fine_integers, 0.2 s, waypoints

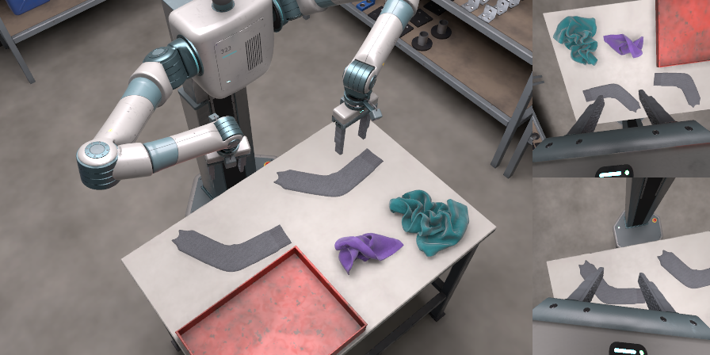R 346 -241 277, -24 3 -97, 33 94 -6, 81. L 561 69 376, 0 -3 -100, 1 -100 3, 81. Base. Camera 1274 -698 1690, -48 31 -82, 61 79 -6
34566,-24073,27653,-4877,-28537,213,8100,56089,6870,37635,31084,183,26,8100,0,0,0

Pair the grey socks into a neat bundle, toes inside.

34161,-19890,23765,-6326,-28277,711,7400,54120,11230,31947,31418,22,-21,7400,-43,37,0
